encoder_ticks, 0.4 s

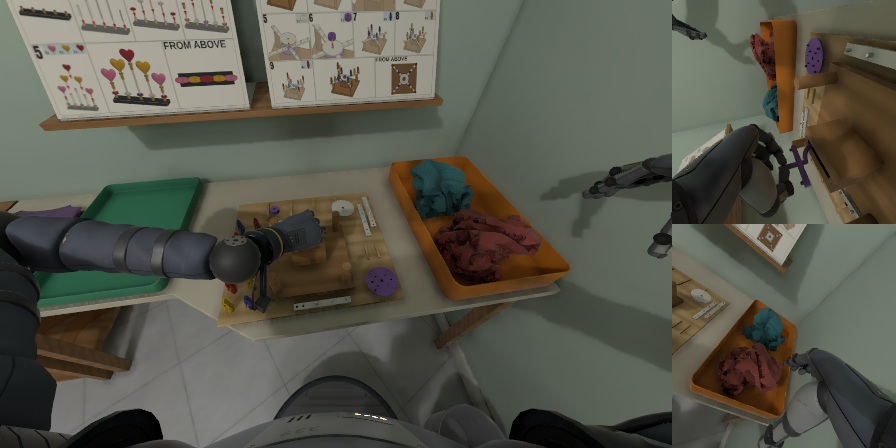R joints -26 76 70 125 88 -98 22, 361 -439 318, 0 0 -100, 100 0 0, 96, tips 15 -12 123, 21 106 124, 4 106 125, -13 107 122, -28 104 102. L joints 84 49 -105 137 8 -56 17, 484 76 149, 82 13 -56, -16 99 -1, 0, tips 17 -38 106, 19 -56 108, 6 -45 65, -10 -43 57, -22 -41 52. Torso joints 641. Base. Head 0 49. Camera 128 0 570, 66 0 -75, 0 -100 0
1750,2911,2839,3469,3050,931,2295,96,15,-12,123,21,106,124,4,106,125,-13,107,122,-28,104,102,2998,2602,855,3609,2134,1406,2242,0,17,-38,106,19,-56,108,6,-45,65,-10,-43,57,-22,-41,52,641,0,0,2048,2048,2604

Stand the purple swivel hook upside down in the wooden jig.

1750,2911,2839,3469,3050,931,2296,96,15,-12,123,21,106,124,4,106,125,-13,107,122,-28,104,102,2976,2600,851,3600,2109,1410,2246,0,17,-41,105,20,-52,106,6,-45,65,-10,-43,57,-22,-41,53,641,0,0,2048,2048,2604
